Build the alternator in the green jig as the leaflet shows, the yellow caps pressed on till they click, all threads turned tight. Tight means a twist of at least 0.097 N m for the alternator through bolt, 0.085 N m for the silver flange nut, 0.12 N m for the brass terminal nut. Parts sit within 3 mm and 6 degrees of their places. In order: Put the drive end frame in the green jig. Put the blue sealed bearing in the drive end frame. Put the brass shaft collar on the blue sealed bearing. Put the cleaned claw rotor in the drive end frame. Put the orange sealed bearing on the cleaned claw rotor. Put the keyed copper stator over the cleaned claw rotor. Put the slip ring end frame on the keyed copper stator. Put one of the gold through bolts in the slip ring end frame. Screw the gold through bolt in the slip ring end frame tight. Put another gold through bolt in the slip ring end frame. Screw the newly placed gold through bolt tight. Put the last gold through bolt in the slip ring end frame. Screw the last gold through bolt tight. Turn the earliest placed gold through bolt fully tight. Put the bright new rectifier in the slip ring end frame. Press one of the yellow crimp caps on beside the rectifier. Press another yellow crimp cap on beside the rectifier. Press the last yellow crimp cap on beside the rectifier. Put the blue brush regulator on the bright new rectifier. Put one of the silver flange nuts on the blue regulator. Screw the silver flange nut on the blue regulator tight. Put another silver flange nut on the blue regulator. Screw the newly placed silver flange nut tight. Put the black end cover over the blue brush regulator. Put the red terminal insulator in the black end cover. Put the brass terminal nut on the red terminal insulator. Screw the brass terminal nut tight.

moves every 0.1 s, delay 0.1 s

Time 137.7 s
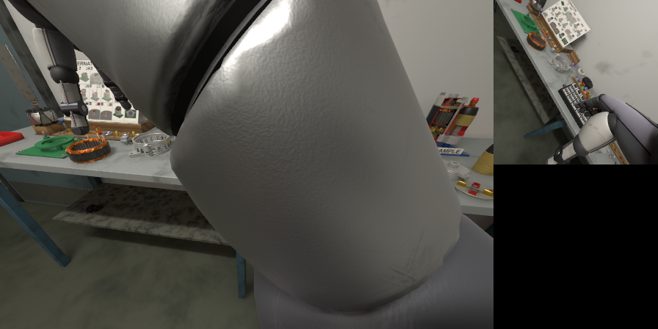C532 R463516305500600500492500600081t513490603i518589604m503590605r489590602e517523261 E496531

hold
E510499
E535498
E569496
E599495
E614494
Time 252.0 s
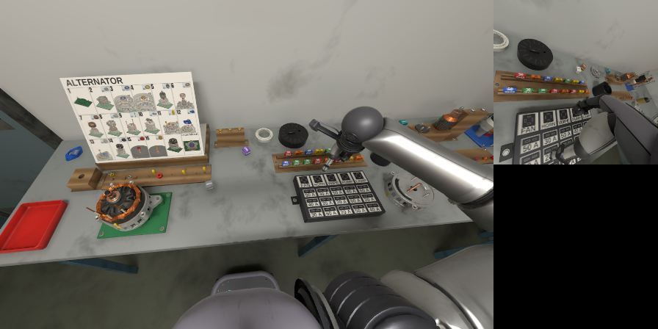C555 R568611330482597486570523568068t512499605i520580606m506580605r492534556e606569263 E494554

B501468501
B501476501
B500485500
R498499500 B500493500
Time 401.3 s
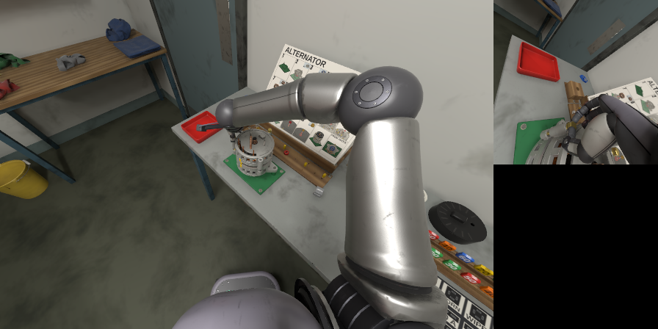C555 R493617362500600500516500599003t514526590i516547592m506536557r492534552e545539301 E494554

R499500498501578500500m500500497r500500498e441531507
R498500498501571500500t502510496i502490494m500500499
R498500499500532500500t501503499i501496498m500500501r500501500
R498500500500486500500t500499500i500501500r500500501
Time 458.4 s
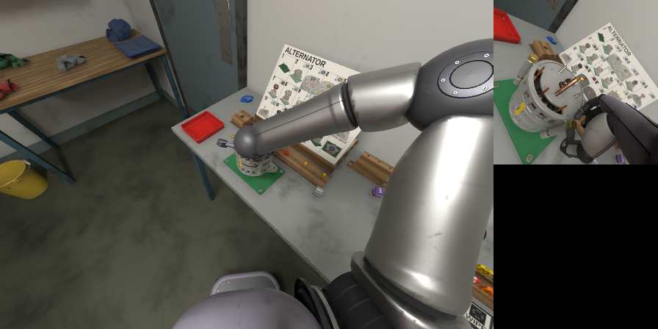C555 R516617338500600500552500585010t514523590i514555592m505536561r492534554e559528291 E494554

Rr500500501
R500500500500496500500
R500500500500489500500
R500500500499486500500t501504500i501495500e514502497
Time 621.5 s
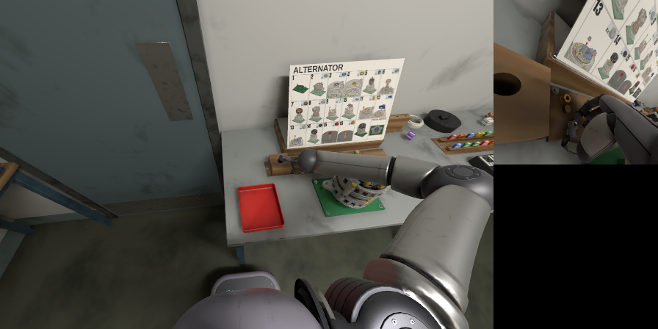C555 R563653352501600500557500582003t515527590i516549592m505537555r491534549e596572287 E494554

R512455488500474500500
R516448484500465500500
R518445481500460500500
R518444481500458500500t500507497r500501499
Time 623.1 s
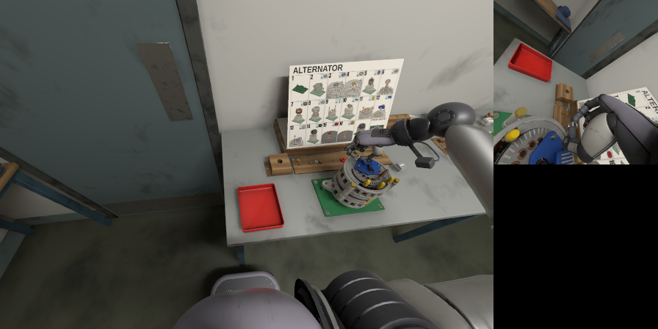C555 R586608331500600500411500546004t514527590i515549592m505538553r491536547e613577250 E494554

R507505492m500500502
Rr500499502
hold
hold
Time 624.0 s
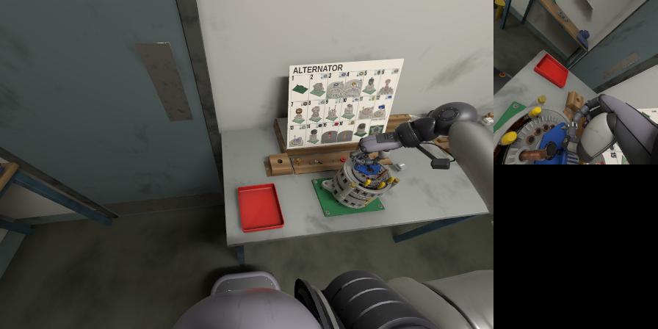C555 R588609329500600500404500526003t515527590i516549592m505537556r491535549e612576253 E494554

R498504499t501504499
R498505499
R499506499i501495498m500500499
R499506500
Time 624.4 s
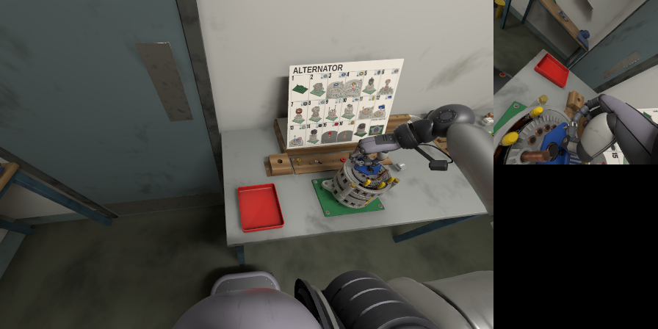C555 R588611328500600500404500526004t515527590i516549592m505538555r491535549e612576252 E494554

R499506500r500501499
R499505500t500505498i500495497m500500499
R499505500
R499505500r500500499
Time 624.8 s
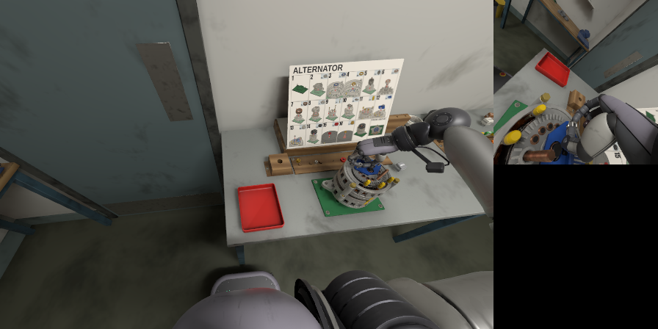C555 R588613328500600500404500526004t515527591i515548592m505537554r491536548e613576252 E494554

R499505500i501495497
hold
Rt500506498i501494497
R499500500
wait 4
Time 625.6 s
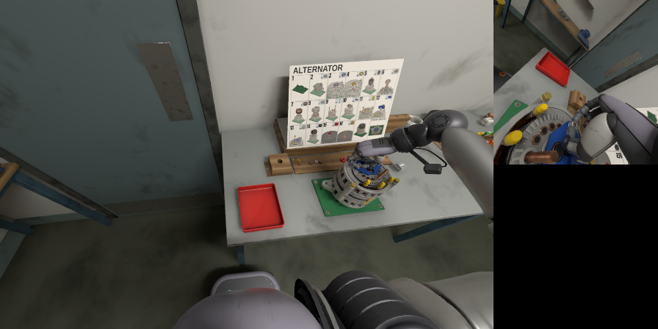C555 R588614328500600500404500526004t515527591i515549591m505537553r491536547e613576252 E494554

hold
R500500500500520499500
R500500500500540499500
R500500499501558500500
R501500499501564500500
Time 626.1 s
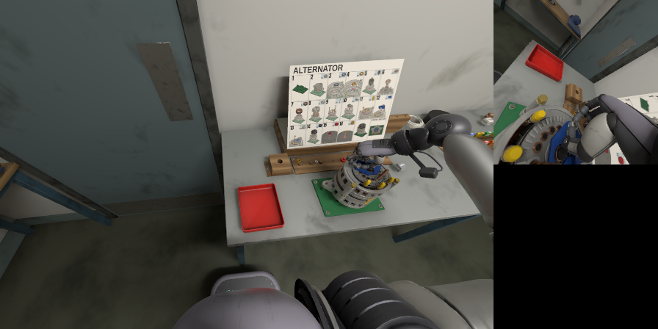C555 R588614328501600499413501549004t514527590i515549591m505537553r491536547e613579249 E494554

R500500499501566500500
R500500499501567500500
R500500499501567500500
R500500499502564501500
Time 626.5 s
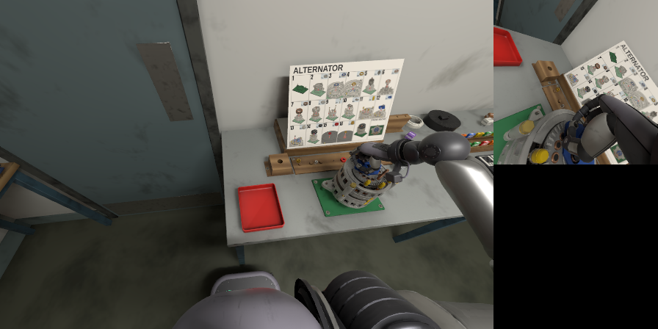C555 R589614328501600499467502594003t514527590i515549591m505537553r491536547e613585237 E494554

R499499499502546501500
R499499500502527500500
hold
hold
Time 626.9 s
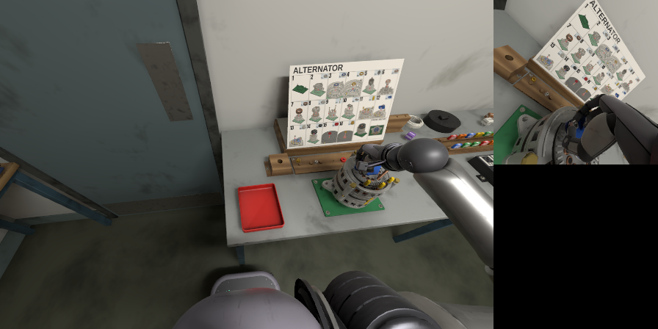C555 R589614328500600500515500599003t514527590i515549592m505537553r491536547e613585236 E494554

Rt501503499i501495498
Rt501502499i501496498m500500501r500500501
Rt500501500i500498499
Rt500501500i499500500m500500499r500500499
R499500499t500499500i500502500m500500499r500500499
Rt500497500i500503500
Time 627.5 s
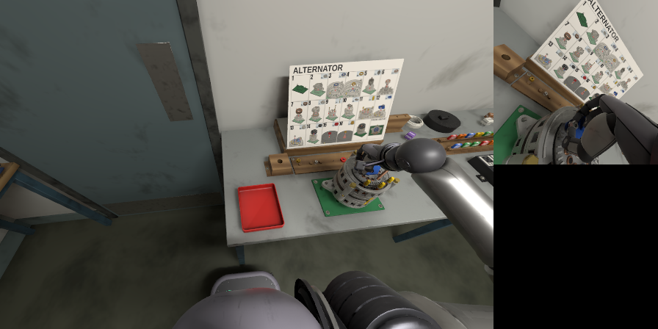C555 R589614328501600500517500599004t514526591i515550592m505538553r491536547e613585237 E494554

Rt500496500i500504500
Rt500497500
Rt500499500i499503500m500500502r500499502
Rm500500505r500499504
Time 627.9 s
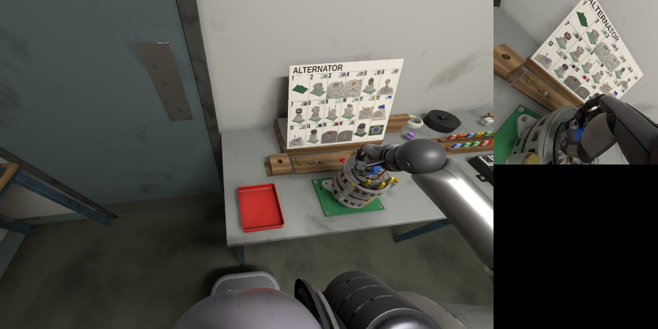C555 R589614328500600500517500599010t514523591i515554592m505537553r491536547e613585237 E494554

R499499501500489500500m500498506r500499504
R499499501500469500500m500499506r500499505
R499499501500451500500m500500505r500499505
R499499501500439501500
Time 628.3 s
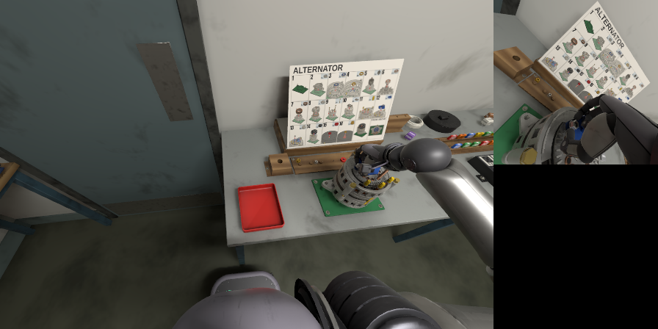C555 R589614328500600499499501600009t514523591i514555592m505536560r491534552e613585236 E494554

R500498501500436501500
R499498501501434500500t501501500r500500501
R498498501501445500500t501505500i501495500r500500501
R498498501501464500500
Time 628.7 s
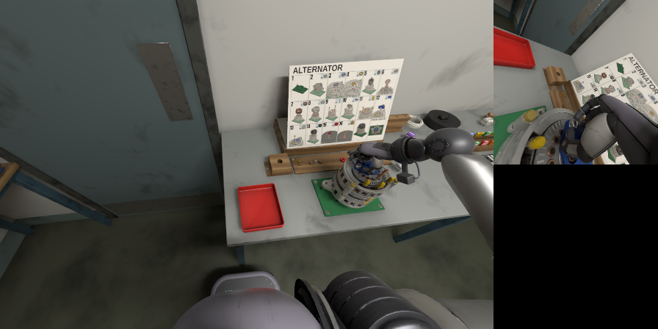C555 R589614328500600499435501576010t514524591i514555592m505537562r491534555e613584239 E494554

Ri501495500
R499499500501494500500t500497500i501495500
Rt500498499i500499499
Rt500504497i501494496m500500499r500500499
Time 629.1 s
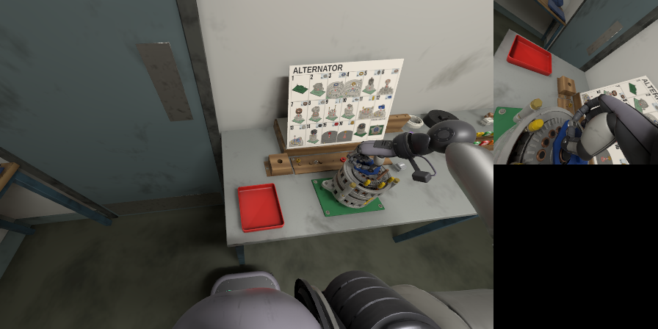C555 R589614329500600500420500559005t515526591i516550593m505537562r491534555e613581244 E494554

Rt501511494i502489493m500500497r500500497
Rt502515492i503486491
R499499499499513500500t501513494m500500497
R499500499499534500500t502514493i502485491m500500497r500500498
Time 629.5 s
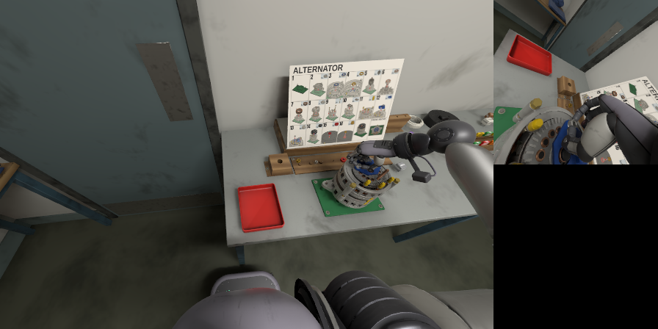C555 R589614329500600500420500559003t515527589i516549591m505537559r491534553e613581244 E494554

R499500499500555500500r500500498
R499500499501567500500m500500497r500500498e497515473
R499500499501572500500r500500498
R499500499501573500500
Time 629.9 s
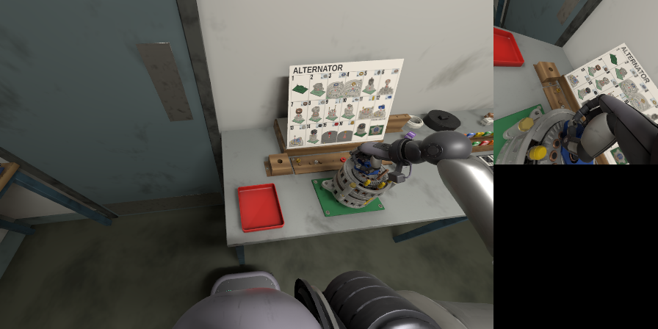C555 R589614329501600499464501593003t514527590i515549591m505537556r491534551e613584238 E494554

R498499499501549500500t501507497i501492496
R498500500501505500500t500500499i500499500m500500501r500500501
R498500500501462500500t500498500i500501500
R498500500500437500500t500497500i500503500
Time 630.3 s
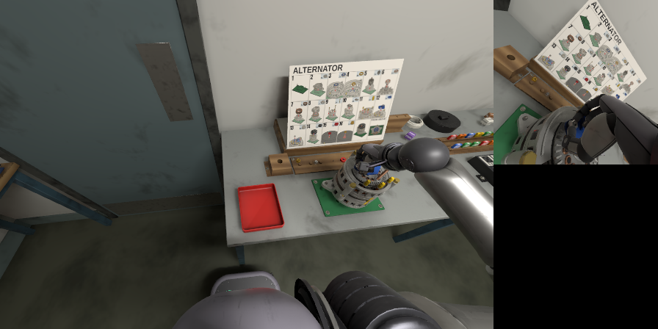C555 R589614328500600499506501600004t514527590i515549591m505537556r491534550e613585236 E494554

R499499501500427501500t500497500i500503499
R499499501501424501500t500498500
R498498502502430501500t501504501i499500500m500500506r500500505
R498497501502452501500t500504501i499501501
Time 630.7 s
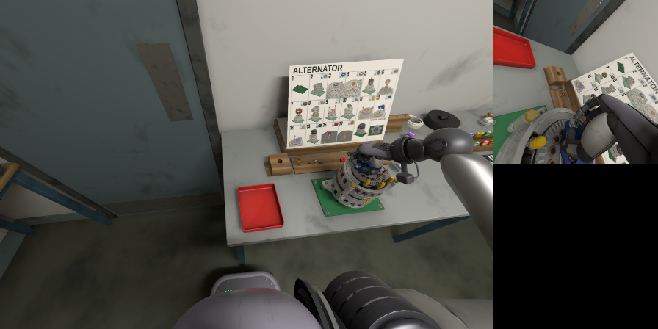C555 R589614328500600498434502575008t514524590i515553591m505537556r491534551e613584240 E494554

Ri500501501
Rt500499500i500500501
R498499499t501502498i501496498r500500499
Rt501507496i502491496m500500498r500500497
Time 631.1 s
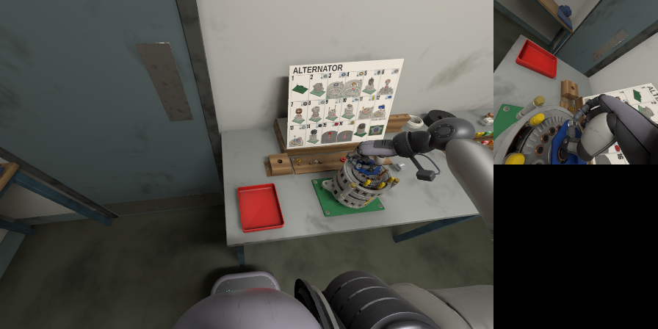C555 R589614328500600500414500551006t514526591i515553592m505537562r491534556e613580246 E494554

Rt502514493i503486492m500500497
Rt501515493i502487493
R499500500500509500500t501514493m500500497r500500498
R499500500500531499500t501509496i500492496r500500498
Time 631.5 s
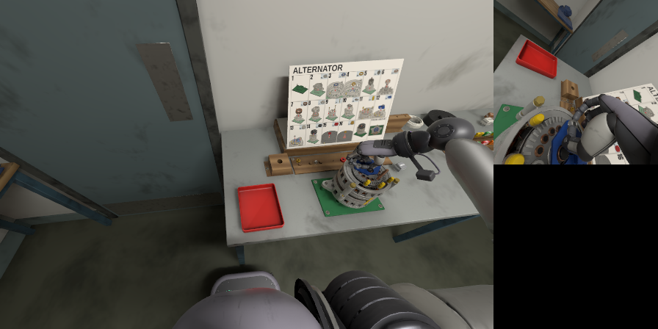C555 R588614329500600500414500551003t514528590i518550591m505537559r491534553e613580246 E494554

R499501500500554499500t502506497i498495497m500500497r500500498
R499500499500569500500t503508496i499493496r500500498
R500500500501575500500t503511495i500491496m500500497r500500498
R499500500501576501500t503512494i502489495r500501498
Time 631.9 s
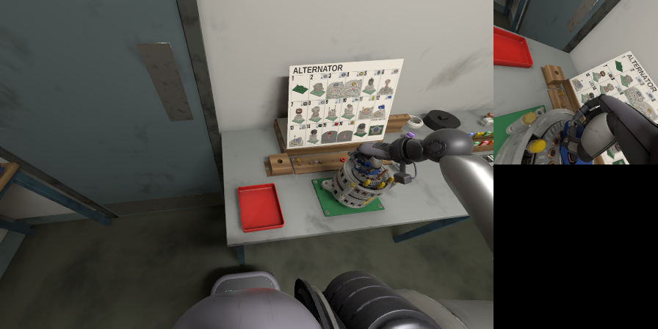C555 R589614328501600499454501589003t514528590i516550591m506537556r491534550e613584239 E494554

R499499500502566500500t502509496i501492496r500500499
R498499500502525501500t500502499i500498499m500500501r500500501
R498500501501480500500t500499500i498501500e499505498
R498500501500445500500t500497500i499503500
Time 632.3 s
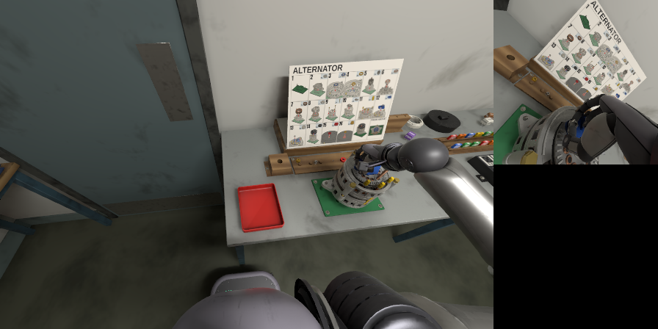C555 R589614328500600499510501599003t514528590i516550591m506537555r491534549e613584236 E494554

R499500501500430500500t500497500
R499499501501425500500
R499498502502425501500t500503501i499497501m500500507r500500505
R498498502502443501500i500496501
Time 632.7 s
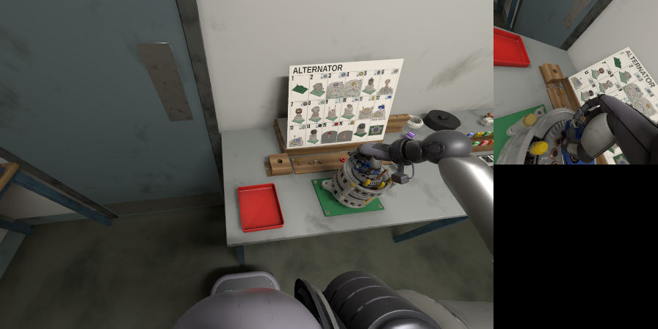C555 R589614328501600498441502580007t514525590i516553591m506537556r491534550e613584238 E494554

R498498501502466501500i500496501
R498498500t500499500i500499500r500500502
Rt501505497i501495497m500500499r500500499
Rt501511494i502489493m500500497r500500497
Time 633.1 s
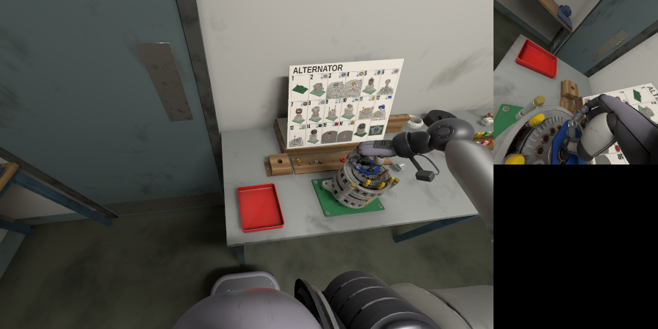C555 R588614329500600501414499551005t514526591i515550593m506537562r491534555e613580246 E494554

R499499500499503500500t502515491i503485490
R499499500499522499500m500500497
R500499499499546499500t502516492i503485491m500500497r500500498
R500499499500565499500r500500498
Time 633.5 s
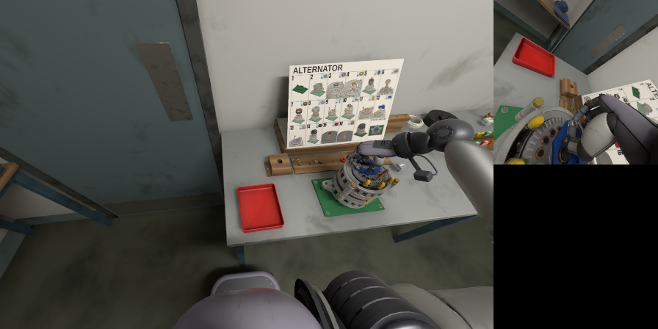C555 R588614328500600499420500560003t514527590i516549591m506537559r491534552e613580245 E494554

R499499499501574500500m500500497r500500498
R499499499502576500500t502516491r500500498
R499499499502575501500t502514492i502486491m500500498
R498499500502542501500t501507497i501493497m499500500
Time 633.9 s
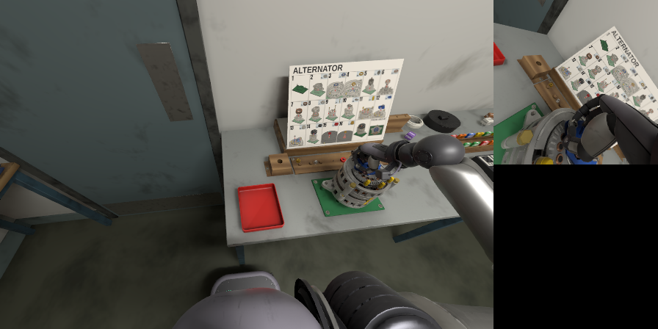C555 R589614328501600499487501599003t514528590i516549592m506537556r492534550e613585236 E494554

R498499500501497500500t500499500i499500500m500500501r500500501
R498500501500456500500t501498500i500502500
R498500501500434500500t501497500i500503500
R499499501500426500500t500496500i500503500m500500501
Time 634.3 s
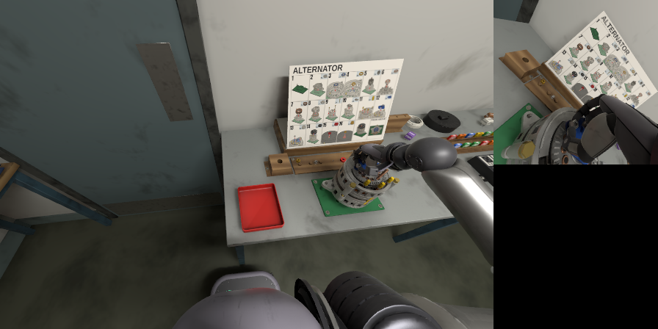C555 R589614328500600499486501599005t514526590i516551592m505537556r492534550e613584236 E494554

R499499501501423500500t500497500
R498498501502434501500t500499500i499503500m500500502r500500502
R498498501502457501500m500500503r500500503
Rm500500504r500500504
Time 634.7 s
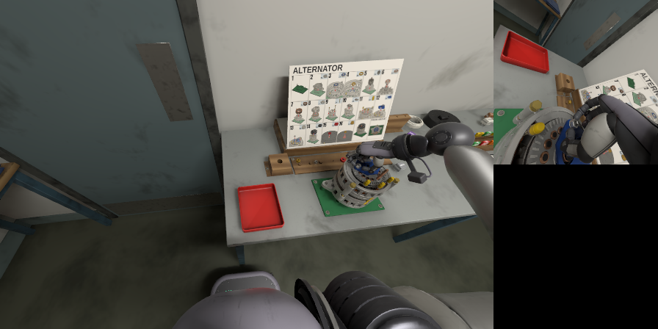C555 R589614328500600499420501560009t514524590i515554592m505537558r492534551e613581243 E494554

hold
R499499499500498500500m500500502
Rr500500501
Rm500500501
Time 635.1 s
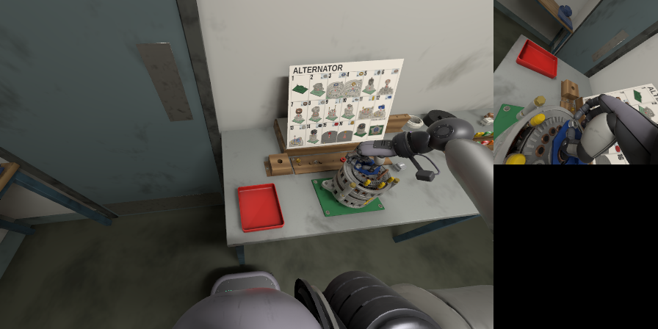C555 R589614329500600500414500551009t514524590i515555592m505537561r491534555e613580246 E494554

hold
R498499500500499500500
R498499500500493500500
R497498500500487499500t500504500i500495499
R497498500500487499500t500505500
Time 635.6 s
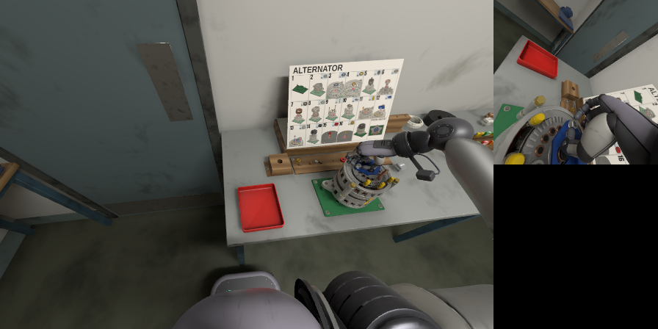C555 R588614329500600500413500549009t514524590i515555592m505537562r491534555e613579247 E494554

Ri500494500
Rt500498500i500495500
Ri500495500
Rt501502498i501497498
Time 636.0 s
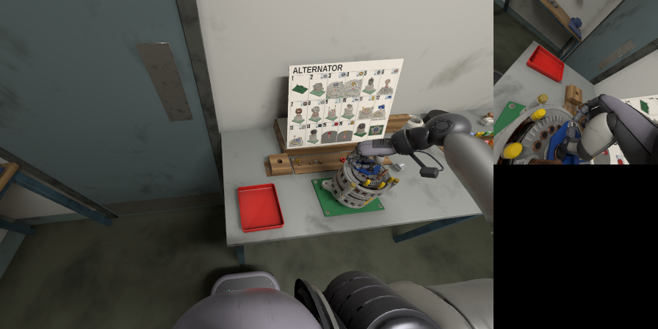C555 R588614328500600500408500539005t514526591i515550592m505537562r491534555e613578249 E494554

Rt501510495i501493495m500500498r500500498
R500500499t502516492i503489492m500500497
R500500499500503500500t502516492i503488492r500500498
R500500499500520500500t502517492i503486491m500500497r500500498
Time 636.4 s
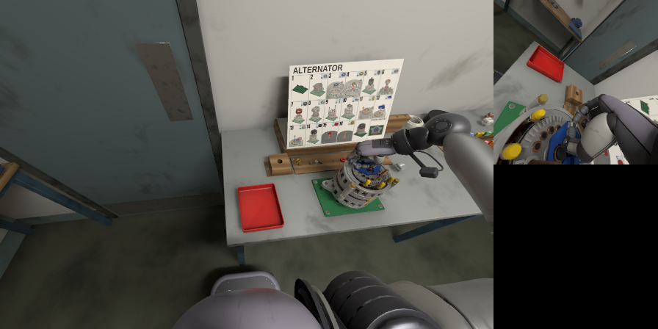C555 R588614328500600500408500539004t515526590i515548591m506537560r491534553e613578249 E494554

R500500499500540500500t501512494i502489494r500500498
R500500499500556500500t502510496i502491496m500500497r500500498
R499500499500563500500t502511495i501490494r500500498
R499499499501566500500t503513494i499488493m500500497r500500498
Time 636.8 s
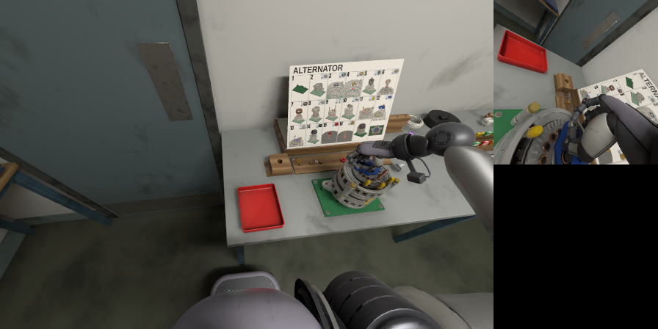C555 R588614328501600499432501573003t513527590i518548592m506537557r492534551e613581242 E494554

R499499499501566500500t503514493i501487492r500500498e498509482
R499499499501566500500t503516492i502485490m500500498r500501498
R498499499502559501500t503512494i501488493r500500499
R498499499501523500500t500504498i501495498m500500501
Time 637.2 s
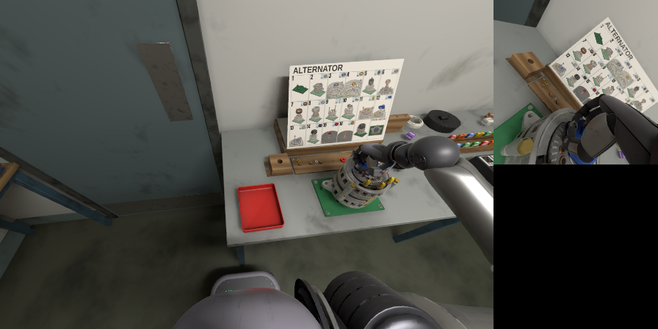C555 R589614328501600499497501600003t514527590i515549592m506537554r491535549e613584236 E494554

R498499499501480500500t500499500i501500500r500499501
R498500500500446500500t500497500i501502500r500500501
R498500500500430500500t500496500i501503499
R499499501500425500500t500496500i501503499
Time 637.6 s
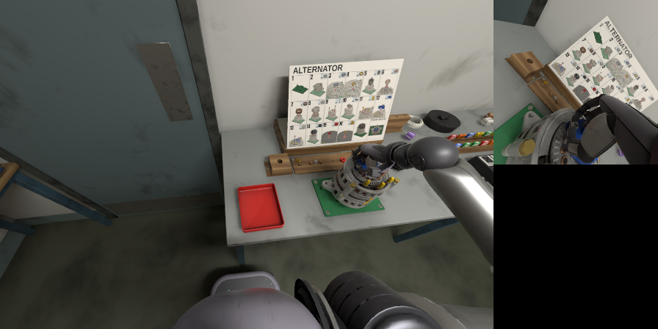C555 R588614328500600499480502598005t513526590i517550592m506537555r492534549e613585236 E494554

R499498501501424500500t501502501i499499500m500500507r500500506
R498498502501441501500t501504500i498495500
R498498501502464501500i499495500
R498498500501485501500t500504500i499500500r500500502
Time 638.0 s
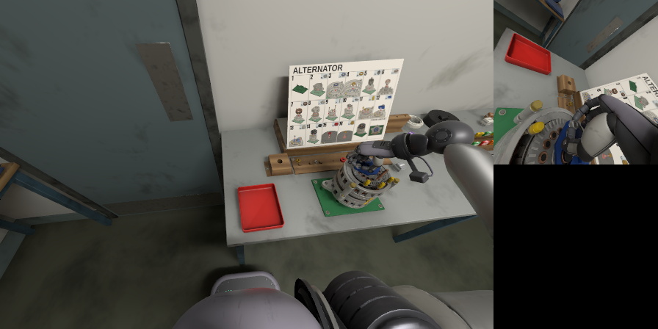C555 R588614328501600499418501558005t514526591i515550592m506537561r492534555e613581243 E494554

Rt501504498i501496498
Rt501510495i502490494m500500497r500500498
R498499501500502500500t502513492i503486491
R499500500500520499500t501510495i502489494
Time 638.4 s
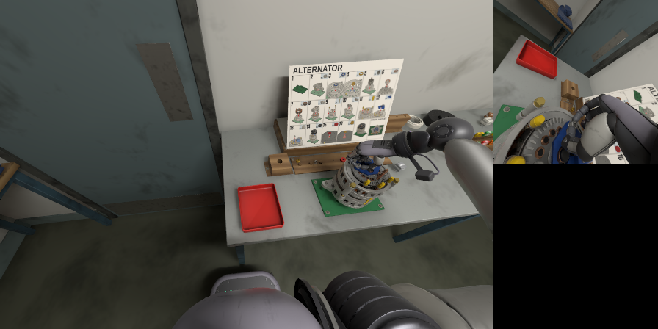C555 R588614328500600500414500551003t515527591i516549592m506537561r492534555e613580246 E494554

R499500500500544499500t501512494i502488493m500500497r500500498
R500500499500564499500t500508496i501492496r500500498
R500500499500573500500t501509496i501491495m500500497r500500498
R499499499501575501500t502511495i501489494m500500497r500500498
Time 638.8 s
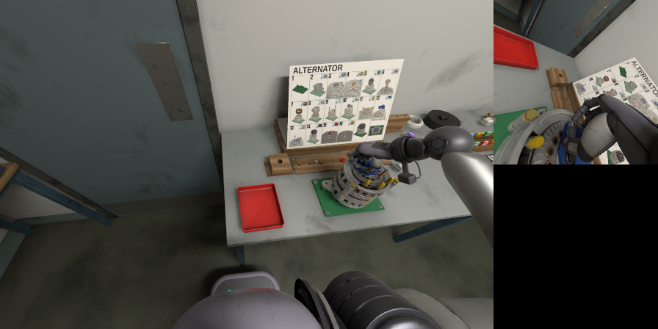C555 R588614328501600499446502584003t514527590i516548592m506537557r492534552e613583240 E494554

R499499499502575501500t502512494m500500498r500500498
R499499499502547500500t501506497i501494497m500500499r500500499
R498499499502502500500t500499500i499500500m500500502r500500501
R498500500500460500500t500498500i499502500
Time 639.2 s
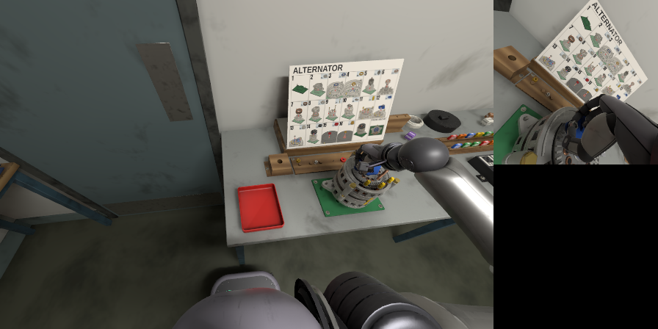C555 R588614328500600499513501599003t514527591i515549592m506537555r492534550e613583236 E494554

R499500500500435500500t500496500i500503500
R499499501500426500500t500496500i500503499
R499499501501423501500t500498500
R498498501501433501500t501505500i500499500m500500505r500500504
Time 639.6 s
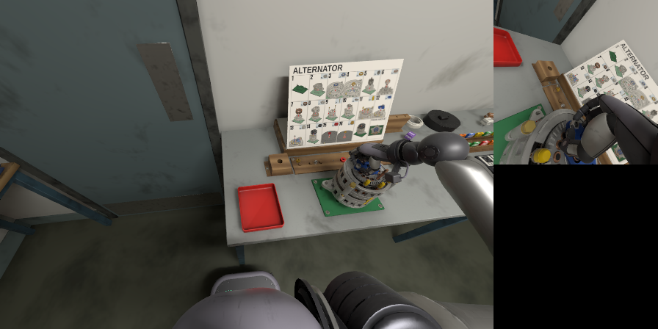C555 R588614328501600498450502586009t514523590i515552592m506537557r492534552e613583237 E494554

R498497501502455501500t501505500i499500500
Ri499500500
R498498500501492500500t500499499i500499499r500500501
Rt500504497i501494497m500500499r500500499
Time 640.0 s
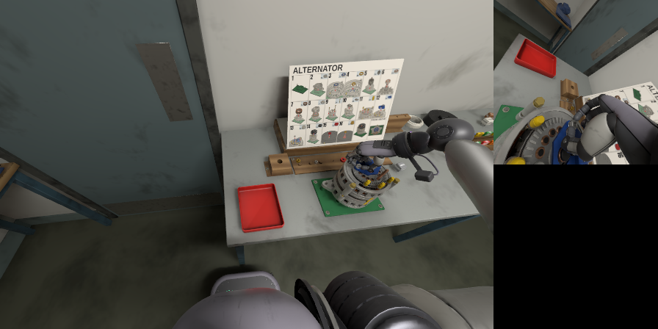C555 R588614328500600500415500552006t515526591i515552592m506537562r492534555e613579245 E494554

Rt501510494i502489494m500500497r500500497
Rt502515492i503486492
Rt501513494i502489495m500500497
R499500500500511500500t501511495i502491496m500500497r500500498
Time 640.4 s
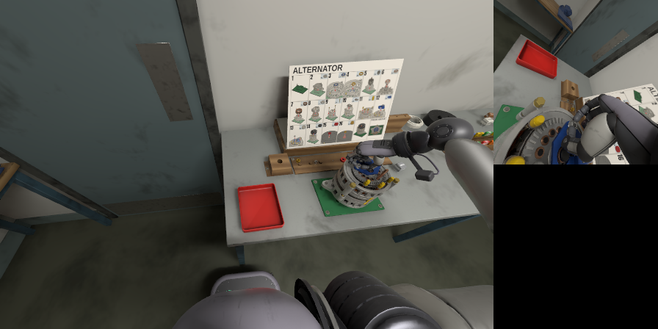C555 R588614328500600500414500551004t515527590i515549590m506537559r492534553e613579246 E494554

R499500500500534500500t501506497i501495498r500500498
R499501500500557500500m500500497r500500498
R499501499500571500500t501508496i500494497r500500498
R499500499500575500500t501510495i501491495m500500498r500500498e498511477
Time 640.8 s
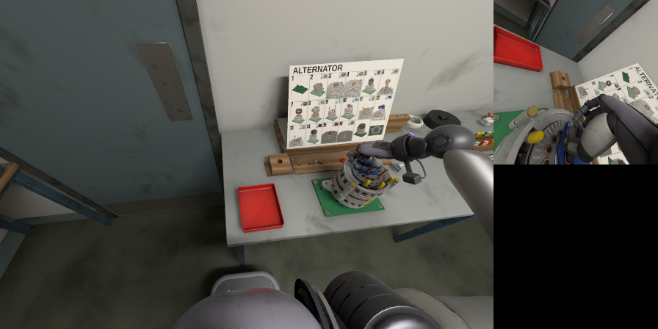C555 R588614328501600499439501580004t514527590i516549591m506537556r492534551e613582241 E494554

R499500499501576500500t502512494i502490494m500500498r500501498
R499499500502562500500t501508497i501493497r500500499
R498499500502520500500t500502499i500498499m500500501r500500501
R498500500501476500500t500499500i500501500
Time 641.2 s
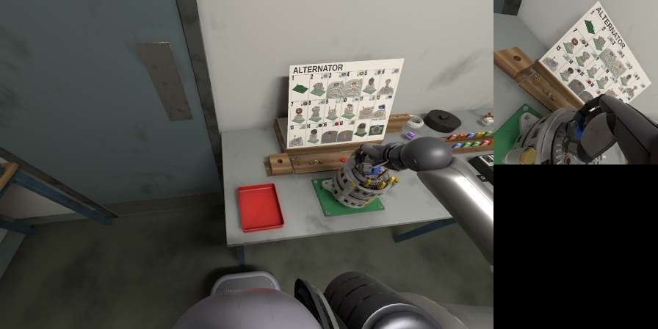C555 R588614328500600499512501599003t514527590i515549591m506537554r492535549e613583236 E494554

R498500500500443500500t501497500i500502500
R499500500500429500500t501496500i500503500
R499499501500424501500t500497500
R499498502501426501500t500504501i500497501m499500507r500499506
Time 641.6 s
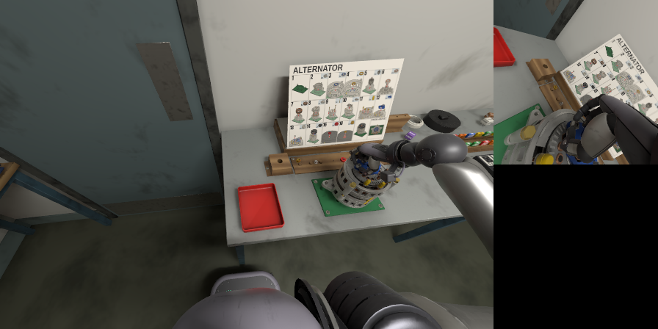C555 R588614328501600498457502590008t514524590i515552591m506537555r492534550e613584236 E494554

R498497502501445501500t500504501
Ri500496501
R498498500501488500500t500498500i500499500m500500502
Rt500505497i501494497m500500499r500501499
